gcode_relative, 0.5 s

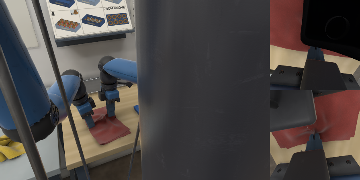R 470 -28 37, -1 7 -100, 99 13 0, 2. L 456 67 19, 2 -16 -99, -99 -13 0, 3. Base. Camera -196 108 500, 82 -32 -47, -39 -92 -5

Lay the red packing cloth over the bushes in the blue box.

T1 G91 G1 X0.5 Y0.2 Z-14.8 A0.0 B0.0 C0.0 S14.5
T2 G91 G1 X-0.2 Y0.7 Z-0.3 A0.0 B0.0 C0.0 S0.0
